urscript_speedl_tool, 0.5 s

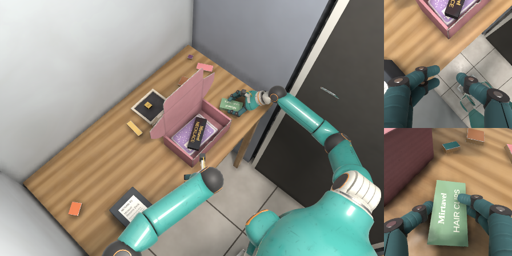R 211 1202 764, -68 70 21, 17 -13 98, 43, tips 0 -31 145, 12 23 145, -12 35 147. L 52 1036 349, -8 95 31, 100 7 5, 26, tips 0 22 145, 12 -21 146, -12 -21 146. Base. Camera 2023, 2 88 47, 100 -3 0

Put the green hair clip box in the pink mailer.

speedl(in_tool([0.085, 0.005, -0.072, -0.06, -0.01, 0.06]), a=5) # right
rq_move(200) # right
set_thumb([0.000, -0.007, 0.002]) # right
set_index([0.000, 0.003, 0.000]) # right
set_middle([0.000, 0.004, 0.001]) # right
speedl(in_tool([0.000, 0.000, 0.000, 0.00, 0.00, 0.00]), a=5) # left
rq_move(201) # left
set_thumb([0.000, 0.000, 0.000]) # left
set_index([0.000, 0.000, 0.000]) # left
set_middle([0.000, 0.000, 0.000]) # left
set_base([0.000, 0.000, 0.000])
